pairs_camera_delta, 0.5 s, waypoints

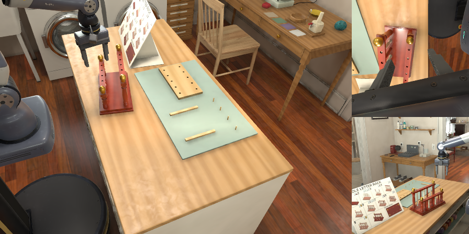R -304 -219 1066, -4 70 71, -82 39 -43, 70. Base. Camera 891, 4 -70 -71

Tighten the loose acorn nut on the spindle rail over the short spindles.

position x=+1 y=+0 z=+1 rotation rx=-0.1 ry=-0.2 rz=+0.1 | base forward=+0 left=+0 turn_left=+0.0
